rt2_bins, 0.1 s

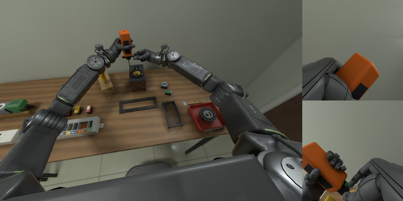R 646 -3 231, -18 98 -9, 98 18 0, 4, tips 13 27 105, 13 51 105, 5 37 63, -8 34 55, -18 33 50. L 663 1 299, 6 -100 6, -97 -8 -21, 26, tips 20 -3 104, 17 -44 99, 4 -38 92, -9 -36 91, -24 -43 90. Base. Camera 129 -11 523, 59 -9 -80, -15 -99 0

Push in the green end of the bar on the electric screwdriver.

0 129 125 128 128 128 128 241 128 128 128 128 128 128 128 128 128 128 128 128 128 128 128 128 128 128 128 128 128 222 128 128 128 128 128 128 128 128 128 128 128 128 128 128 128 128 128 128
